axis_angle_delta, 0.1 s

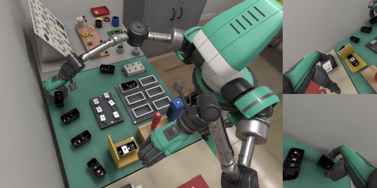R 814 -252 827, 1 -1 -100, 98 -21 1, 35, tips 15 21 124, 23 71 125, 6 71 125, -10 40 61, -21 40 55. L 570 189 1002, 0 1 -100, -100 -1 0, 96, tips 15 12 123, 21 -106 124, 4 -106 125, -13 -107 122, -28 -104 102. Base. Camera 775 337 1584, -35 -49 -80, -89 45 11

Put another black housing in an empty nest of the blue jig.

right position: -1.4 0.6 3.1; rotation: 0.01 0.03 -1.00 3.4; gripper: 2.0; thumb: 0.1 1.8 -0.4; index: -0.1 -0.9 -0.2; middle: 0.0 -0.9 -0.3; ring: 0.0 0.0 -0.2; little: 0.0 0.0 -0.2
left position: -0.1 0.0 0.0
base: 0.0 0.0 0.0
